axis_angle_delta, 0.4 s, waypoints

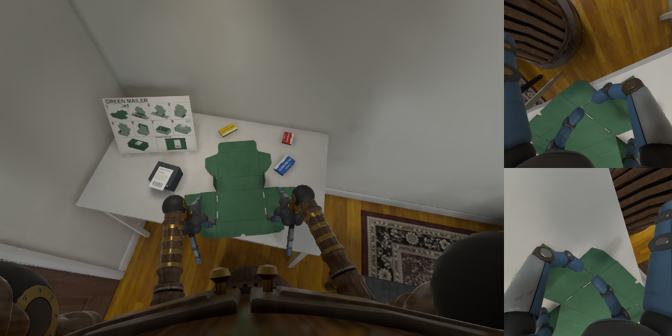R 415 -164 49, -1 14 -99, -2 99 14, 28, tips 0 -24 163, 145 0 159, 0 24 163, -145 0 159. L 404 209 51, 0 -14 -99, -3 99 -14, 28, tips 0 24 163, 146 0 157, 0 -24 163, -143 0 160. Base. Camera 98 -4 1140, 48 -3 -88, -6 -100 0

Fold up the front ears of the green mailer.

right position: 0.0 0.6 -4.6; rotation: -0.10 -0.95 0.30 0.3; gripper: 2.8; thumb: 0.0 0.0 0.0; index: 0.2 0.0 -0.1; middle: 0.0 0.0 0.0; ring: -0.2 0.0 -0.1
left position: 0.0 -0.6 -4.7; gripper: 2.8; thumb: 0.0 0.0 0.0; index: 0.1 0.0 0.0; middle: 0.0 0.1 0.0; ring: -0.4 0.0 -0.3
base: 0.0 0.0 0.0
